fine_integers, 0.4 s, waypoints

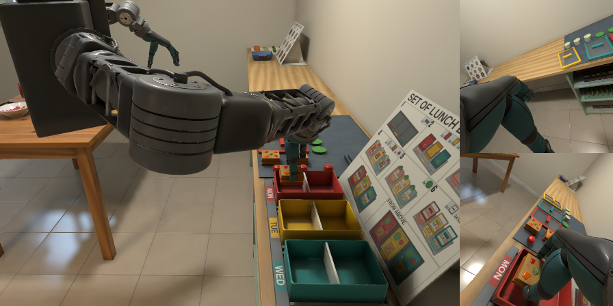R 441 -358 87, -2 -2 -100, 55 84 -3, 33, tips 15 13 124, 15 78 125, 6 44 66, -10 42 59. L 380 382 237, 0 0 -100, -100 0 0, 96, tips 15 12 123, 21 -106 124, 4 -106 125, -13 -107 122. Base. Camera -38 -912 495, 43 78 -44, 87 -49 -3
44097,-35809,8745,-8928,-29994,370,3337,1505,1250,12436,1490,7803,12515,609,4372,6648,-998,4218,5913,38035,38194,23734,22218,-22206,5,9600,1504,1197,12309,2111,-10565,12424,399,-10619,12530,-1255,-10689,12155,0,0,0

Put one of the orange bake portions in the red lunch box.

44198,-35832,7924,-8805,-30177,417,1845,1510,1837,12410,1533,7281,12455,605,4373,6723,-996,4221,5905,38026,38183,23729,22216,-22205,4,9600,1502,1196,12309,2112,-10564,12424,399,-10617,12531,-1256,-10688,12155,-1,2,-3
